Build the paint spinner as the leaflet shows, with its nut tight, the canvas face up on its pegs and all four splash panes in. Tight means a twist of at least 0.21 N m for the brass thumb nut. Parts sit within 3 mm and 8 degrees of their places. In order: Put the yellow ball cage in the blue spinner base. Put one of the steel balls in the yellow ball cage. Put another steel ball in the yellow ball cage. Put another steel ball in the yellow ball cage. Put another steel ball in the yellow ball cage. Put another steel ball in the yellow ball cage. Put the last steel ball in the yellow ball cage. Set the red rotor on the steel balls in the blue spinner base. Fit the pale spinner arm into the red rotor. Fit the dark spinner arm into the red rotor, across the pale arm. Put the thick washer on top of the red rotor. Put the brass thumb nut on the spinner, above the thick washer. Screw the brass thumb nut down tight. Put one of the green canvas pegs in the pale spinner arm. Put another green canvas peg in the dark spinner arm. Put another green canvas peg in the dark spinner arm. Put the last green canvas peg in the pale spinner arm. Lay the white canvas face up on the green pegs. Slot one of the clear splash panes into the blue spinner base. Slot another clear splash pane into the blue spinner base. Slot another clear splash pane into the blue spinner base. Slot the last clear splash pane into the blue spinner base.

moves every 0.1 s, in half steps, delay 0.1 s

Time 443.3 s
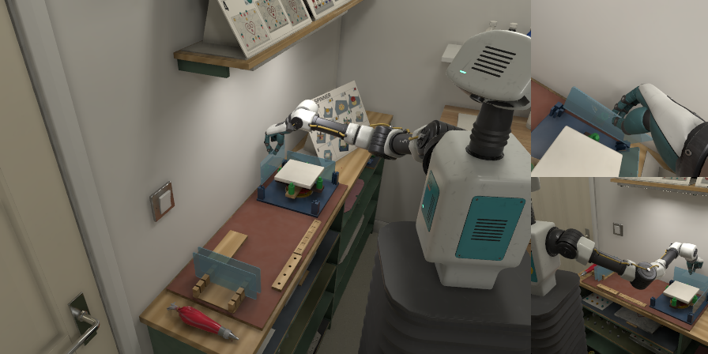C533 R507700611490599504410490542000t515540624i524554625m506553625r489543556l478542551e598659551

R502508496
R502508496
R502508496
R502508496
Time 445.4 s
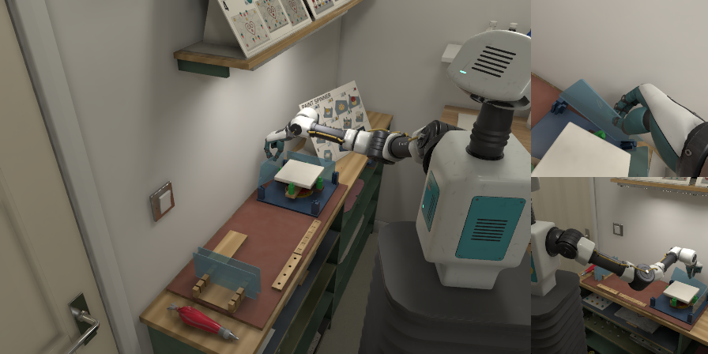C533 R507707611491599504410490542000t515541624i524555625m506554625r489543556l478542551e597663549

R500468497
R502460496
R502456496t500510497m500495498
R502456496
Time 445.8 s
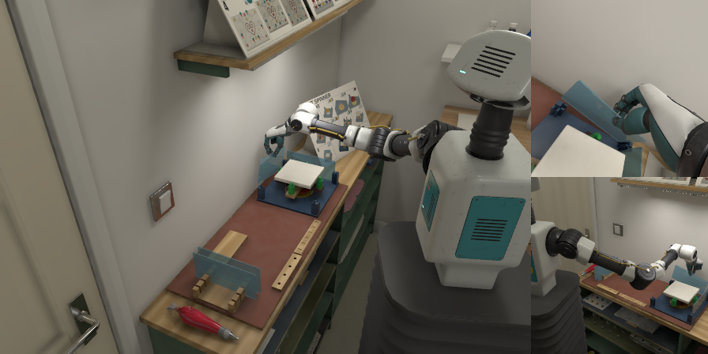C533 R507702611491599504410490542000t515541624i524555625m506554625r489543556l478542551e598660550

R500456497
R503464498
R502474496
R502484496
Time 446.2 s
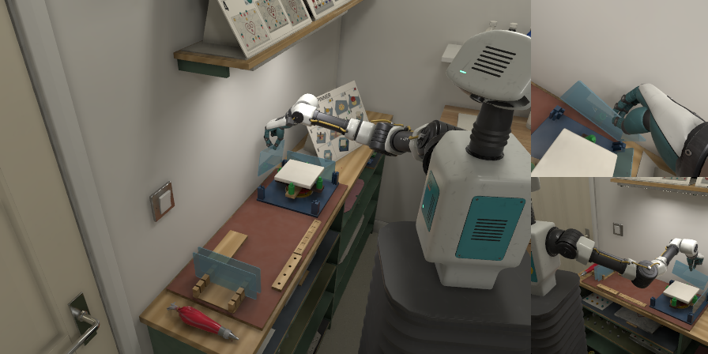C533 R507694611490599504410490542000t515541624i524555625m506554625r489543556l478542551e599657552

hold
hold
hold
hold
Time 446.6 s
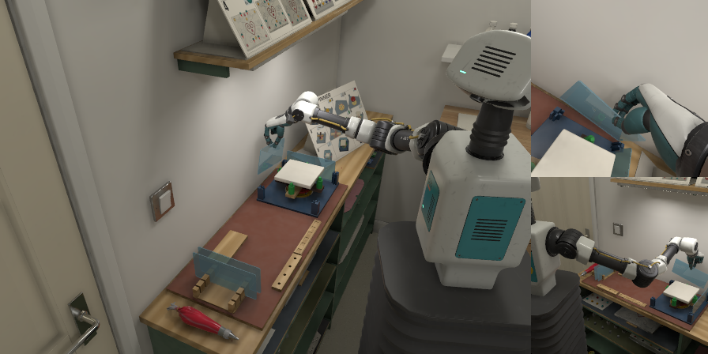C533 R507692611491599504410490542000t515541624i524555625m506554625r489543556l478542551e599656552

hold
hold
hold
R502498496
R502500496502500499500
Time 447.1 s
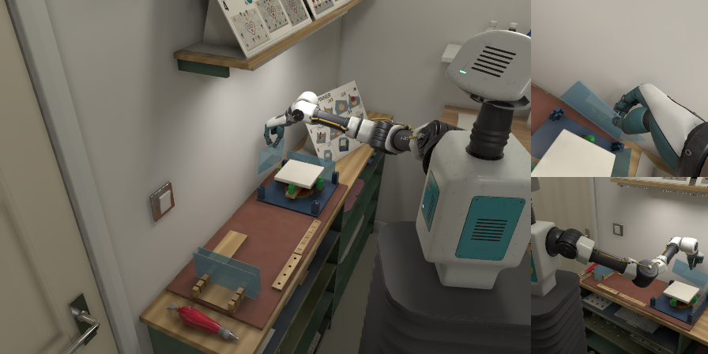C533 R507692611491599504410490542000t515541624i524555625m506554625r489543556l478542551e599656552

R502502496503500498500
R500502497506498498500
R500502497508498497500
R501506494508500494500
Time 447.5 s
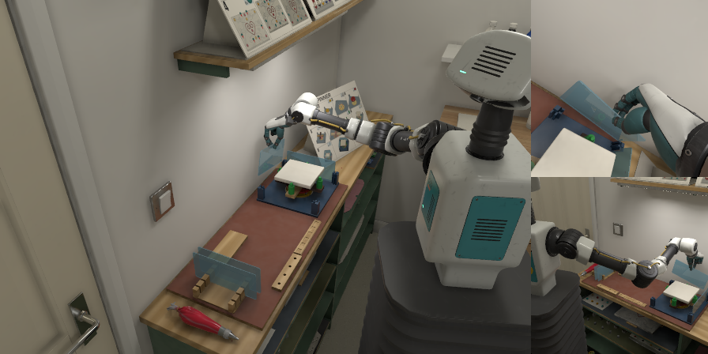C533 R507694611492599506409490541000t515541624i524555625m506554625r489543556l478542551e599657552

R501508494508500494500
R501508494509500495500
R502506496509498495500
R501508494508498494500
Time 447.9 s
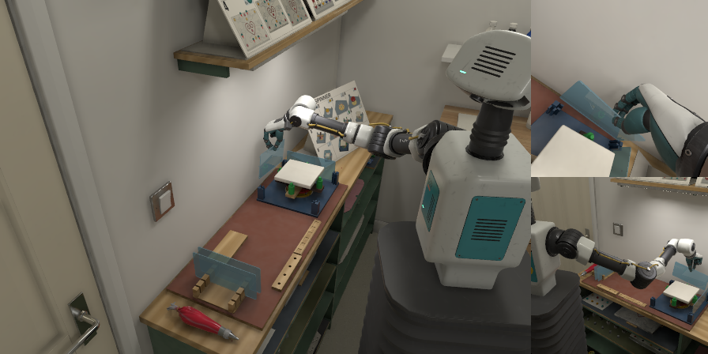C533 R507696611496599512409491540000t515541624i524555625m506554625r489543556l478542551e598659551

R501508494508500494500
R502506496508500497500
R502504496508500497500
R502502496505500496500
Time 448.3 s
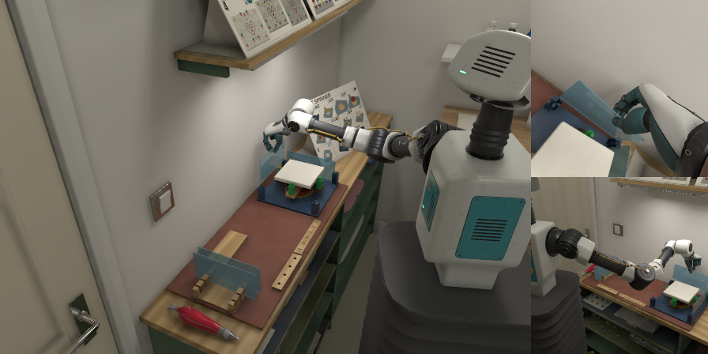C533 R507698611499598517408492539000t515541624i524555625m506554625r489543556l478542551e597662549

R500502497503500498500
R500500497503500498500
R502500496
R502498496502500499500
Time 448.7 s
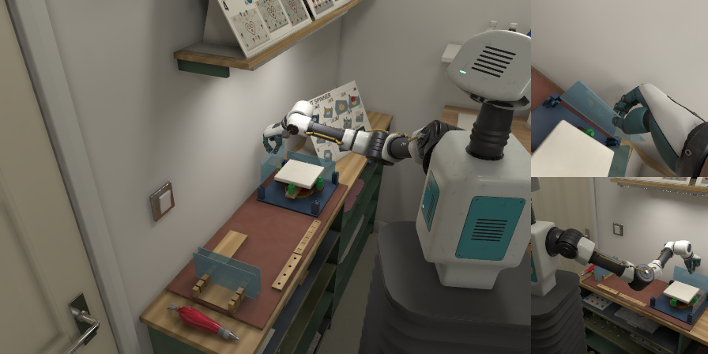C533 R507700611501598520408493539000t515541624i524555625m506554625r489543556l478542551e596663548

hold
hold
hold
hold
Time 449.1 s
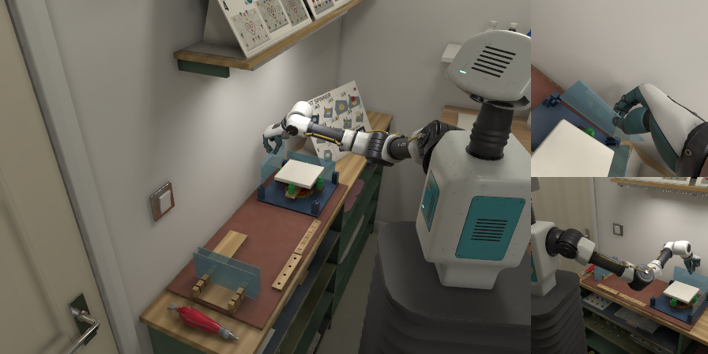C533 R507700611502598521408494539000t515541624i524555625m506554625r489543556l478542551e595664548

hold
hold
hold
hold
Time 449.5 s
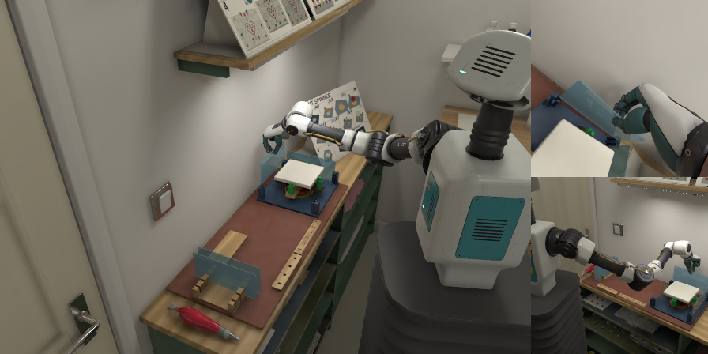C533 R507700611502598521408494539000t515541624i524555625m506554625r489543556l478542551e595664548

R500496497503500500500
R500498497
R502498496502500499500
R502498496
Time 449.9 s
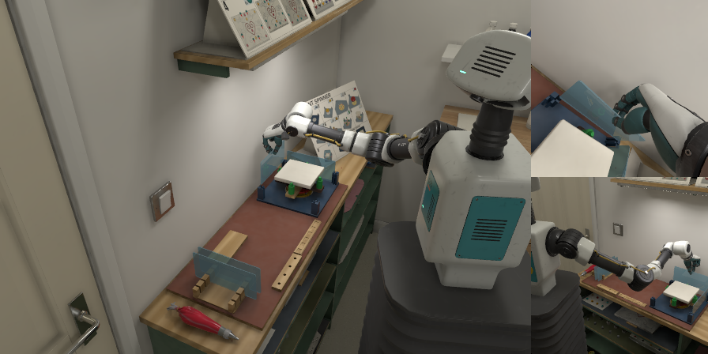C533 R507700611502598522408493539000t515541624i524555625m506554625r489543556l478542551e595664548

R500498497502500499500
hold
R500496497502500499500
hold
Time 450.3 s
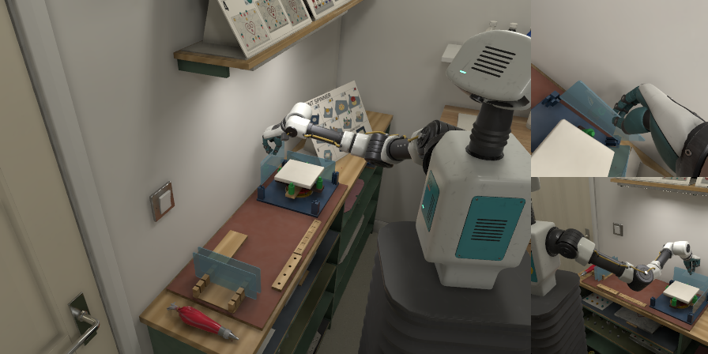C533 R507701611503597522408494539000t515541624i524555625m506554625r489543556l478542551e595665547

hold
hold
hold
R503496498
hold
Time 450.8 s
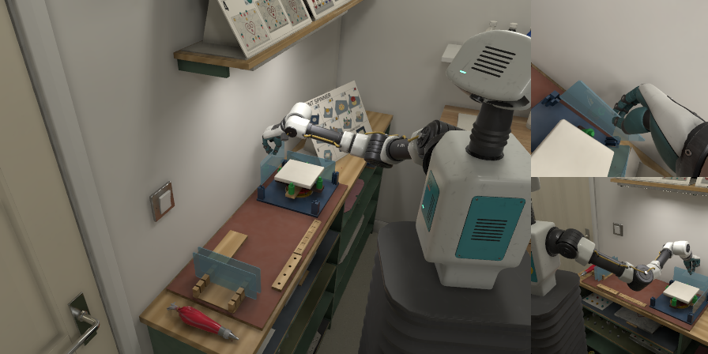C533 R507701611503597523408494539000t515541624i524555625m506554625r489543556l478542551e594665547

hold
R503494498
hold
hold
R500496497
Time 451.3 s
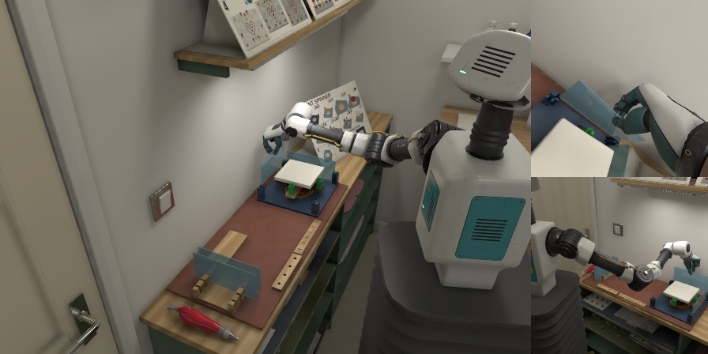C533 R507701611503597523408494539000t515541624i524555625m506554625r489543556l478542551e595664547

R500498497
R500502497
R502504496
R502504496
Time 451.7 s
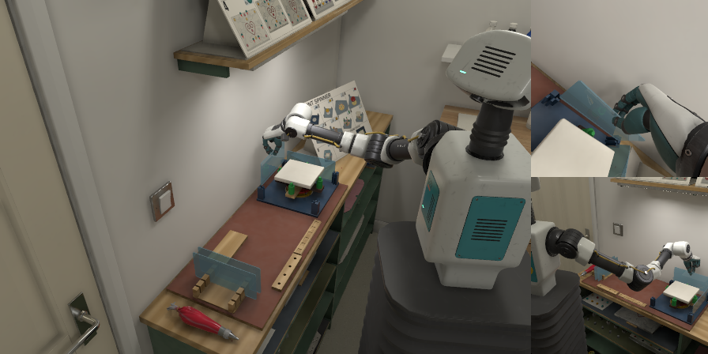C533 R507701611503597523408494539000t515541624i524555625m506554625r489543556l478542551e595665547

R503502498
R502502499
R500502497
R501502494
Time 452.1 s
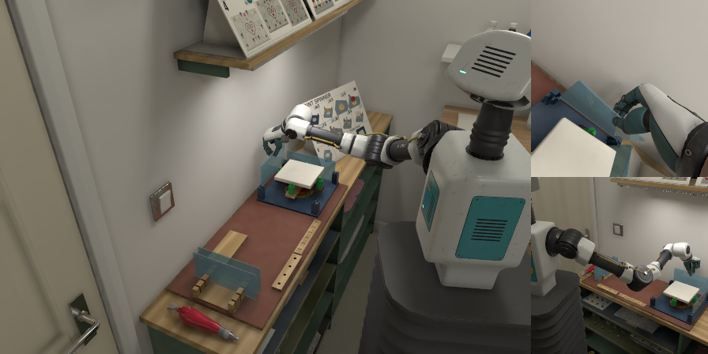C533 R507703611503597523408494539000t515541624i524555625m506554625r489543556l478542551e595665547

R502500496
hold
hold
hold
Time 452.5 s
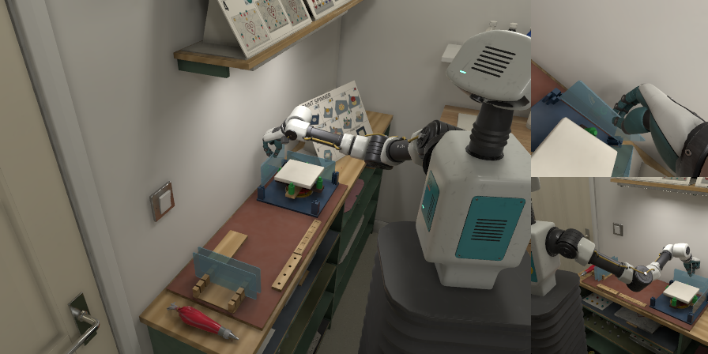C533 R507704611503597523408494539000t515541624i524555625m506554625r489543556l478542551e595666546

R500498497
R500502497
R502506496
R502506496
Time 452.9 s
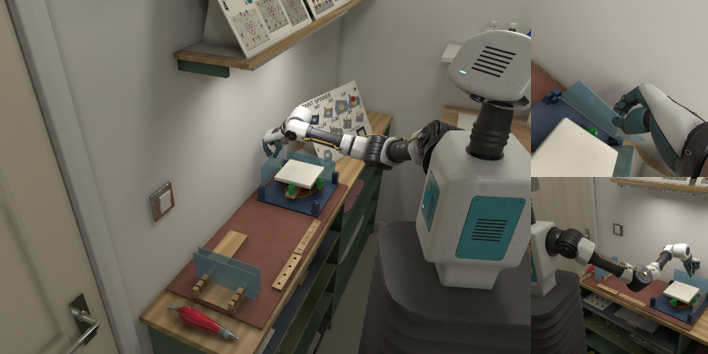C533 R507705611503597523408494539000t515541624i524555625m506554625r489543556l478542551e594666546

R503508498
R502506499
R503506498t500511496
R502506496
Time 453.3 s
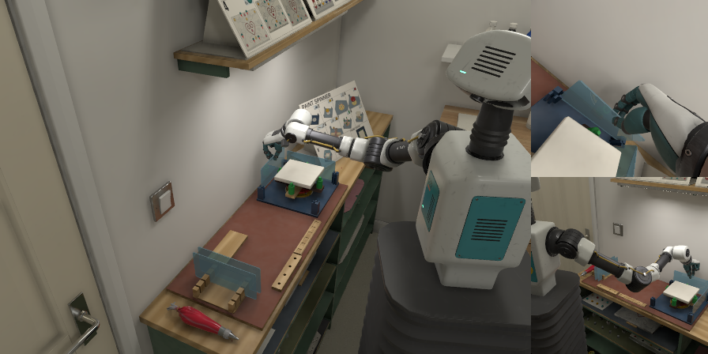C533 R507707611503597523408494539000t515541624i524555625m506554625r489543556l478542551e594667545

R502508496
R500506497
R500506497
R500506497
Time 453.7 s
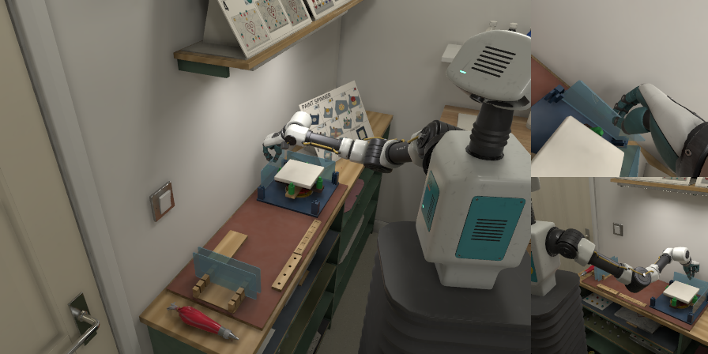C533 R507709611503597523408494539000t515541624i524555625m506554625r489543556l478542551e594668545

R503506498
R503506498
R502506496
R500506497
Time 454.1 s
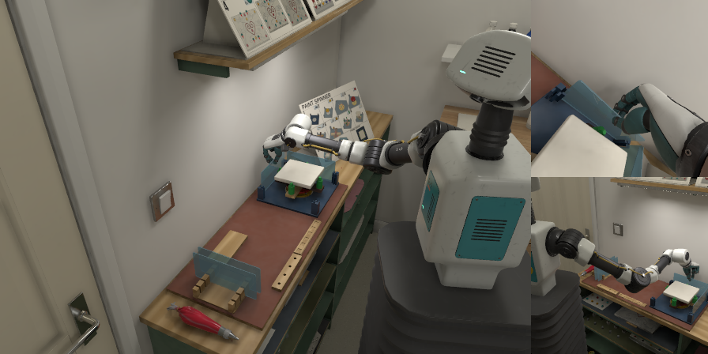C533 R507712611503597523408494539000t515541624i524555625m506554625r489543556l478542551e593669544

R500506497
R502508496
R502504496
hold
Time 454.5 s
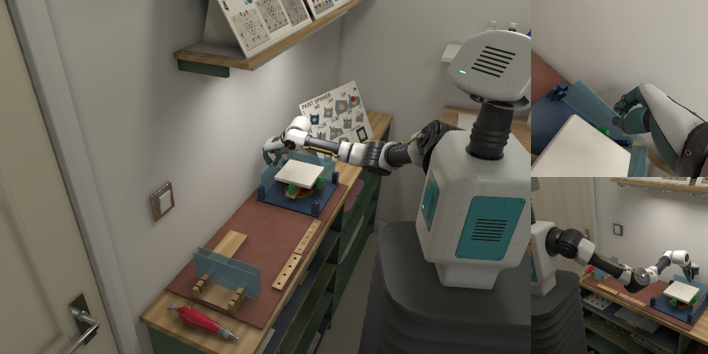C533 R507714611503597523408494539000t515541624i524555625m506554625r489543556l478542551e593670543

hold
Rt500505498i500498499m500497499
R502498499t500499500i500499500m500499500
Rt500498500i500502500m500502500
Rt500496500i500504500m500505500
R502498496i500505500
Rt500496500i500502500r500499501l500499501
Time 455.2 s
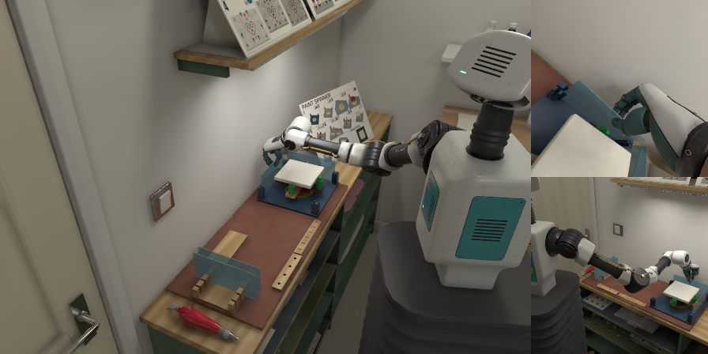C533 R507714611503597523408494539004t515538624i524557625m506557625r489543556l478542551e592670543

Rr501497503
Rr500498506l500499504
R500486497r500499505l501499503
R500472497l501499506
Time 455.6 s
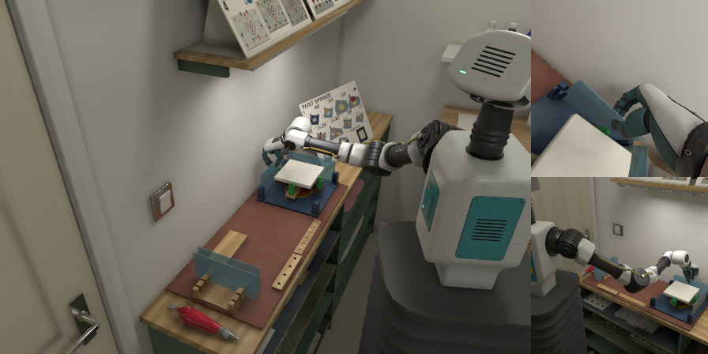C533 R507714611503597523408494539010t515535624i524559625m507559626r490540559l477540552e593670543

R499458488500496500500r500500502
R496452470500492500500r500500502l501500504
R491460446498484501500r500500502
R484480418496474501500r500500502
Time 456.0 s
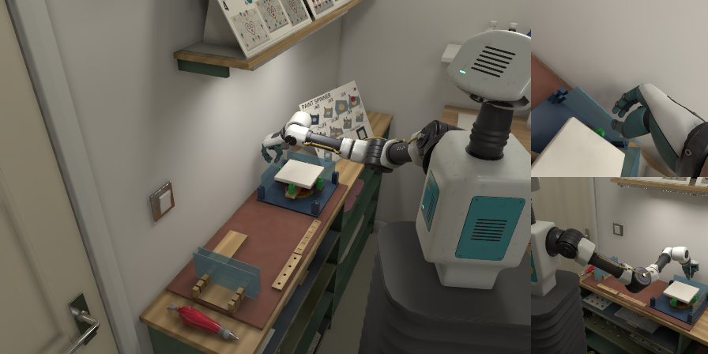C533 R506707608503597523407494536010t515534624i524559625m507559626r490540563l478539558e595668545

R477494401496468501500r500500502
R474498393496468501500
R474498393493466501500
R474498393493466501500
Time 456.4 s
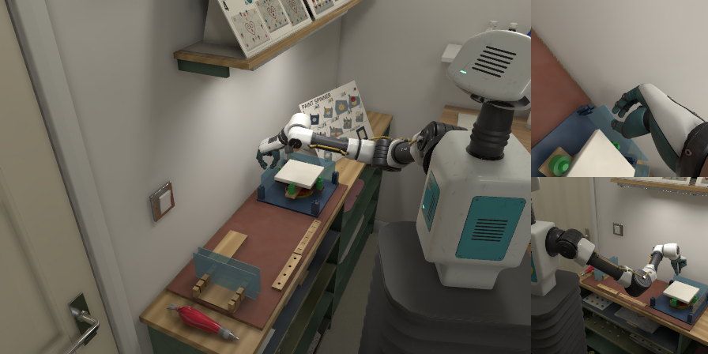C533 R502705589497598521402494516010t515534624i524559625m507559626r490540566l479539559e601669545

R476498392493466501500
R476498392494466499500
R473496391494466499500
R473498394494466499500
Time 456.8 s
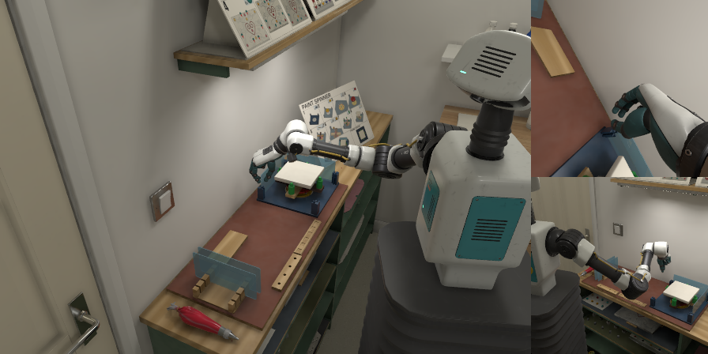C533 R497706567493599515401494492010t515534624i524559625m507559626r490540566l479539559e599674542

R473498394494466499500
R473498394494468499500
R473496394494468499500
R474498393494466499500
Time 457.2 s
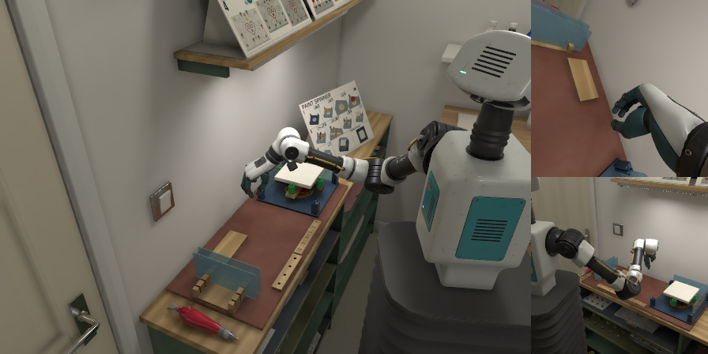C533 R491706545490599510405494468010t515534624i524559625m507559626r490540566l479539559e592682532

R474498393496466498500
R474496393496466498500
R474496393495466497500
R473498394495466497500
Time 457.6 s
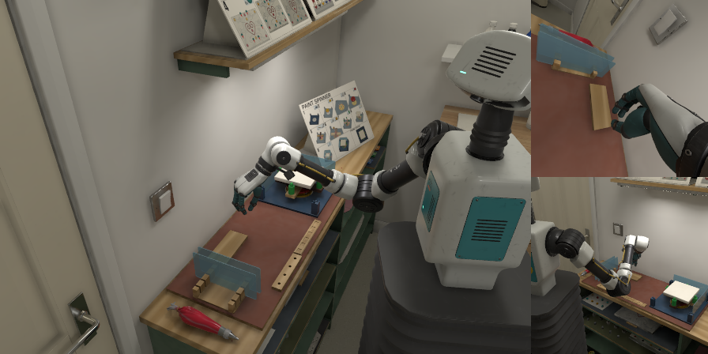C533 R485706522490599504416493446010t515534624i524559625m507559626r490540566l479539559e581688518

R474498396496468498500
R474496396498468497500
R476496399496468495500
R477496403496470495500
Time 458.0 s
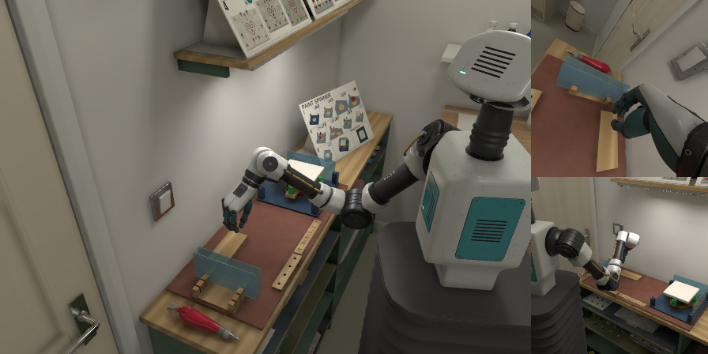C533 R479706500492600499431494428010t515534624i524559625m507559626r490540566l479539559e568690501

R480498416498474497500
R482498425499478498500
R485496436499480498500
R487496444499484498500
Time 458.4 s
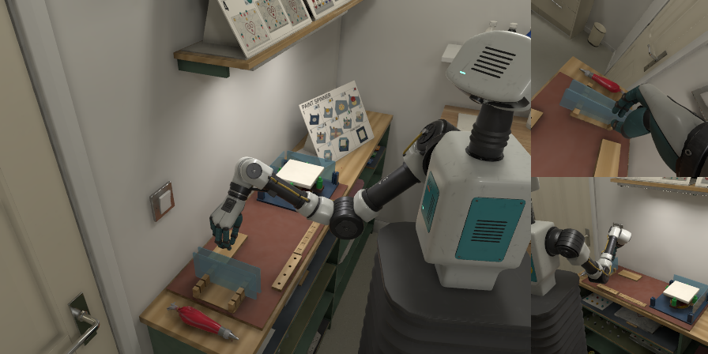C533 R475706482495600496447494416010t515534624i524559625m507559626r490540566l479539559e559686487

R491496456499486498500
R494498467499490498500
R498496478500494500500
R500496487
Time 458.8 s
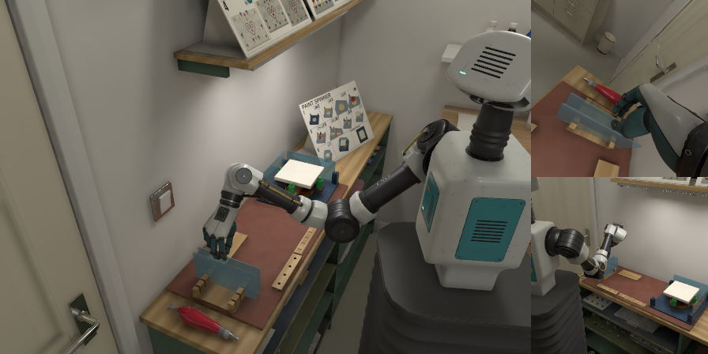C533 R472706472497600494456494411010t515534624i524559625m507559626r490540566l479539559e555683481

hold
hold
hold
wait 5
R499510498
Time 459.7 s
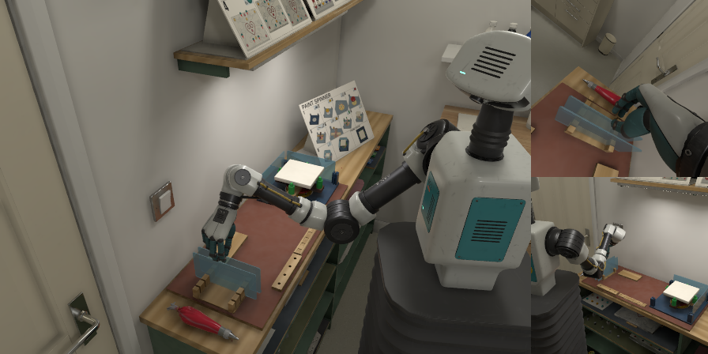C533 R472706471497600494457494410010t515534624i524559625m507559626r490540566l479539559e554683479

R495524497497500500500
R496530495
R500528497
R503522498
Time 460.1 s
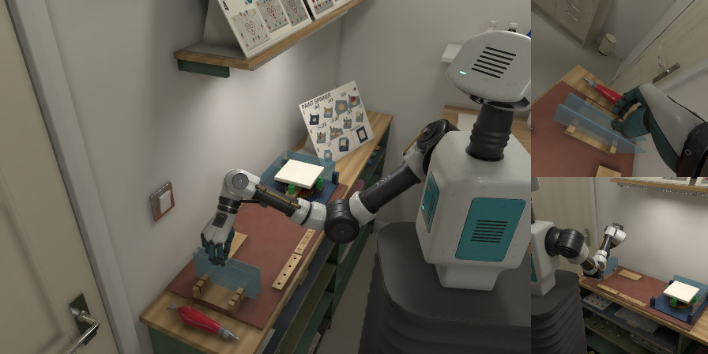C533 R471711471497600493457492410010t515534624i524559625m507559626r490540566l479539559e555683480

R502514499
R500506497
hold
hold
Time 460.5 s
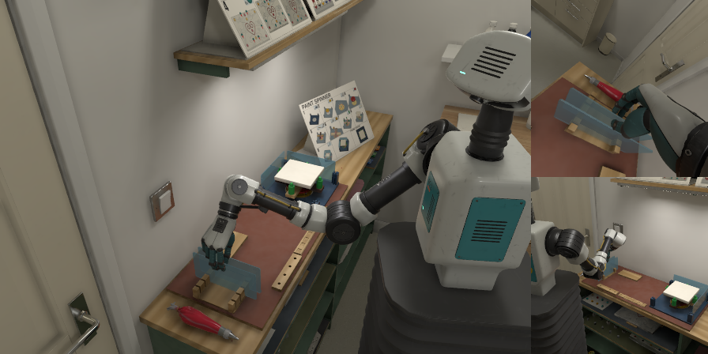C533 R471715471497600493457492410010t515534624i524559625m507559626r490540566l479539559e555684480

Rt500505500i500495500m500494500
hold
Rt500505500i500494500m500494500
Rt500505500i500495500m500495500
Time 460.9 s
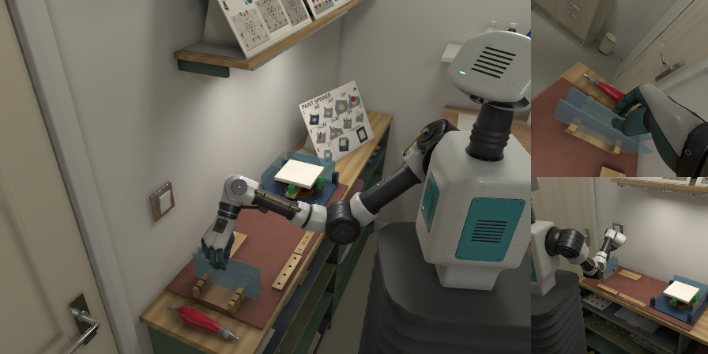C533 R471715471497600493457492410002t515538625i524555626m507555626r490540566l479539559e555684480

Rt500504499i499499499m500498499
Rt501508497i499498498m499497497r500501498l500500498
Rt501511496i498497498m499496497r500500497
Ri499496498r500500497l501500497
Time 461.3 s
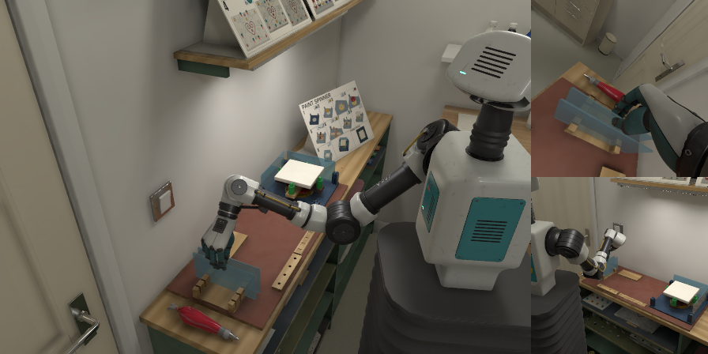C533 R471715471497600493457492410000t515539624i524554625m506554625r490540565l479540558e555684480

Ri499494498m500494497r500500497
Rr500500497l501501498
Rr500500497l500500498
R503494498
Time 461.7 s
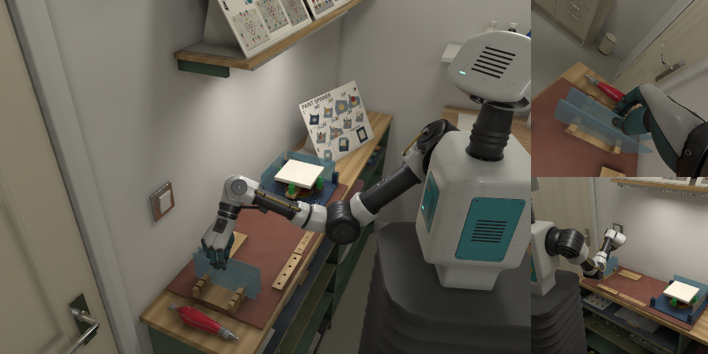C533 R471715471497600493457492410000t515540624i524553625m507553625r490540561l479540555e555684480

R503486498r500501497l500500498
R502476499
R502464499r500501498l500501498
R502452499
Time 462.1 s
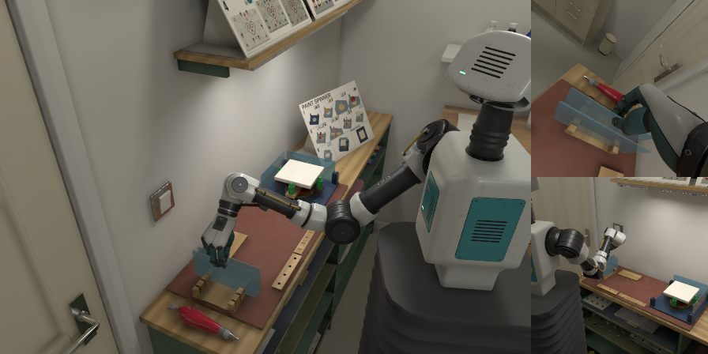C533 R471712471497600493457492410000t515540624i524553625m507553625r490541558l479540553e555684480

R500440497
R502432499r500501499l500501499
R504424502
R506418511
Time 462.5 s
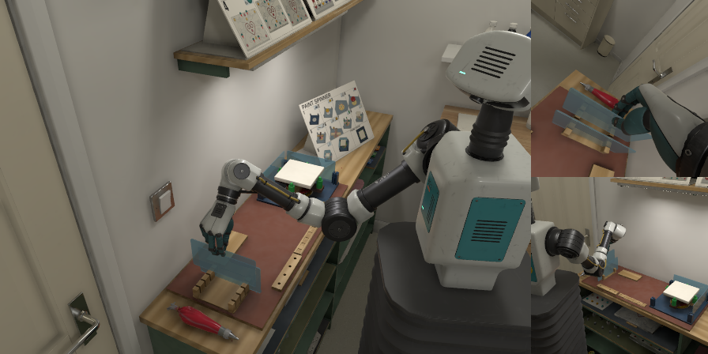C533 R471700471497600493457492410000t515540624i524553625m507553625r490542557l478541552e552681480

R513426538i499495499r499501499
R522448569
R528474593
R528494600
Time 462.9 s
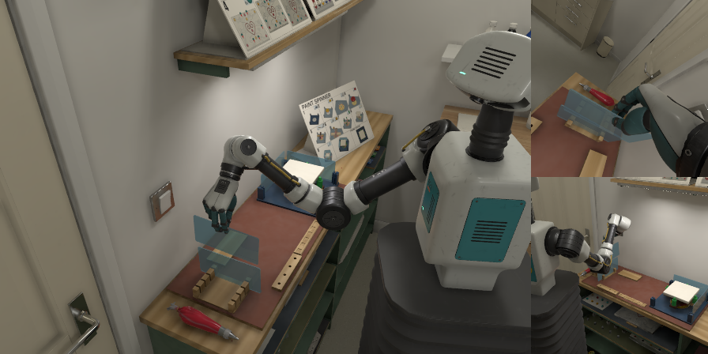C533 R474687481497600493457493410000t515540624i524553626m507553625r490543556l478542551e550678488

R529504602
R531504598
R534504595
R537504598
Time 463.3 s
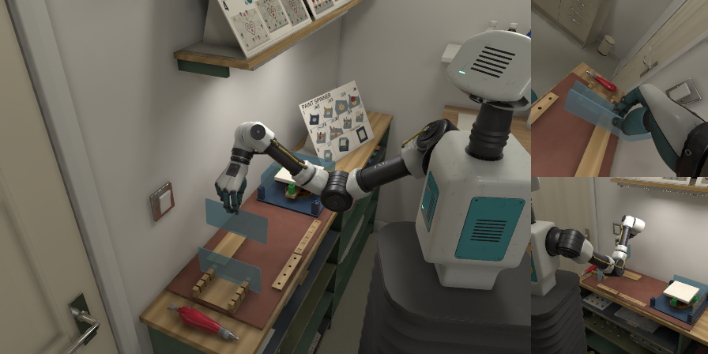C533 R480688503497600493457492410000t515540624i524553626m507553625r490543556l478542551e556677507

R540504596
R546504596
R550504593
R552504592
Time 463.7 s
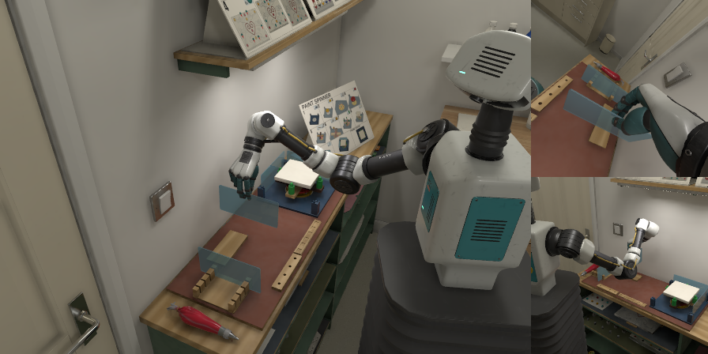C533 R488690524497600493457492410000t515540624i524553626m507553625r490543556l478542551e565673525

R555504589
R559502588
R561502584
R562502581
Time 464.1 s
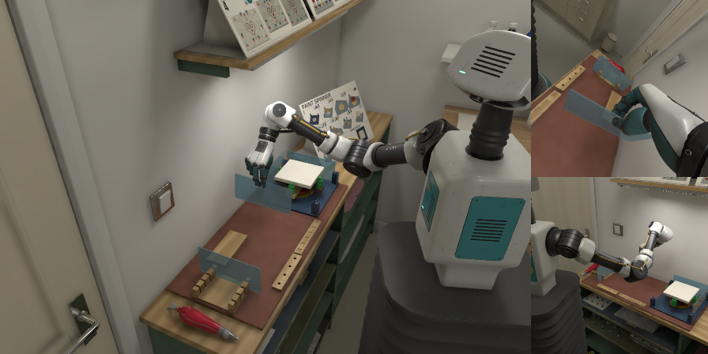C533 R500691544497600493457492410000t515540624i524553626m507553625r490543556l478542551e577667539

R558502574
R555502569
R550502563t502511496m499495498
R543500555
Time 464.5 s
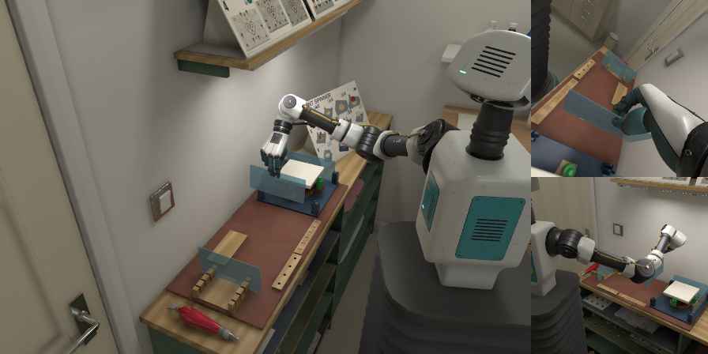C533 R512693560497600493457492410000t515540624i524553626m507553625r490543556l478542551e588660548

R538502549
R534504540
R525512529
R516520518
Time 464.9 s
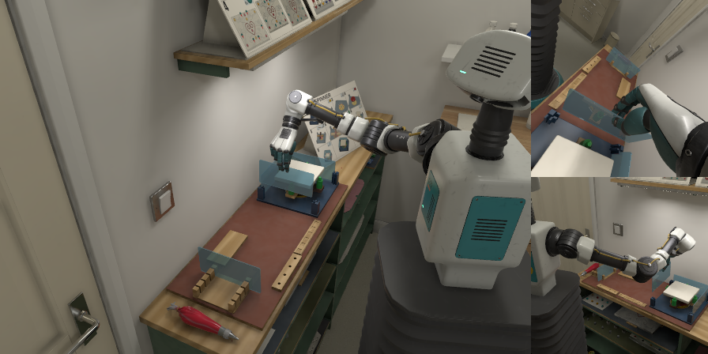C533 R519694571497600493457492410000t515540624i524553626m506554626r490543556l478542551e592655551

R508520507
R504516499
hold
hold
